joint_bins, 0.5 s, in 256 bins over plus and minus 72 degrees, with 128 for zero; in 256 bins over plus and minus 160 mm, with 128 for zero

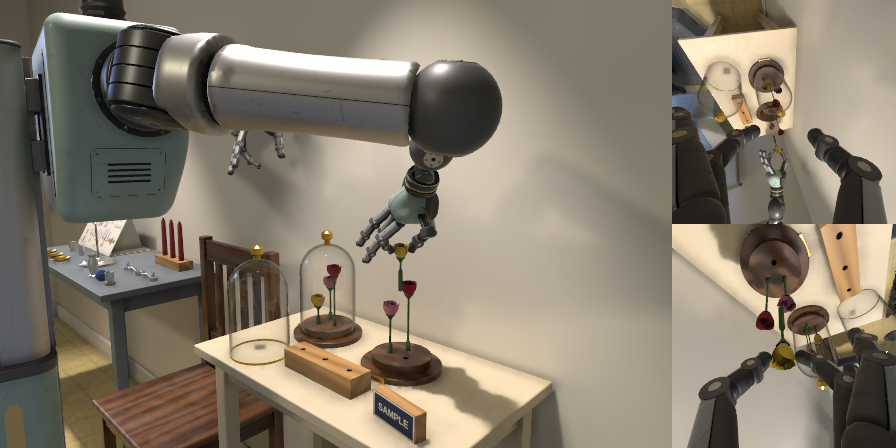R joints 77 56 -75 110 -64 4 -17, 547 -146 268, 18 52 -84, -94 34 0, 25, tips 0 -23 144, 23 78 145, 0 20 146, -23 78 145. L joints 138 76 -110 127 -74 23 -32, 469 278 439, 32 -37 -87, 94 6 32, 54, tips 0 37 145, 23 -101 131, 0 -35 146, -23 -103 129. Torso joints 791. Base. Camera -100 -867 465, 55 82 -15, 83 -56 -1

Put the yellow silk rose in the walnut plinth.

113 125 119 116 146 121 111 21 128 128 128 128 128 128 128 128 128 128 128 128 128 128 128 128 128 128 128 112 128 128 128 128 128 128 128 128 128 128 128 128 128 128 128 128
